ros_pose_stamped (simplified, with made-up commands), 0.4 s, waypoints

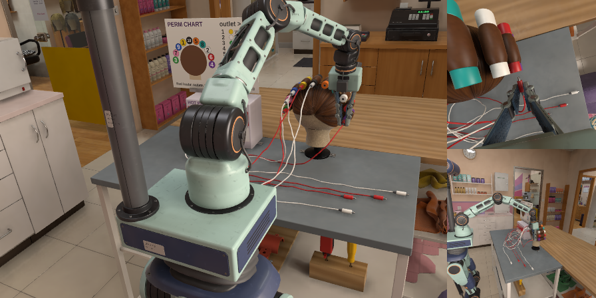R 694 -131 190, 16 0 -99, 0 -100 0, 12. Base. Camera -581 -360 702, 79 44 -43, 45 -89 -8
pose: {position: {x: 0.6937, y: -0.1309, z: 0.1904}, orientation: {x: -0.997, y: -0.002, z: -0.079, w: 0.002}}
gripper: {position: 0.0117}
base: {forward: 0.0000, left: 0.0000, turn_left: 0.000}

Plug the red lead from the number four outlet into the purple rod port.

pose: {position: {x: 0.7099, y: -0.1314, z: 0.1916}, orientation: {x: -0.997, y: 0.000, z: -0.081, w: 0.003}}
gripper: {position: 0.0000}
base: {forward: 0.0000, left: -0.0001, turn_left: 0.000}
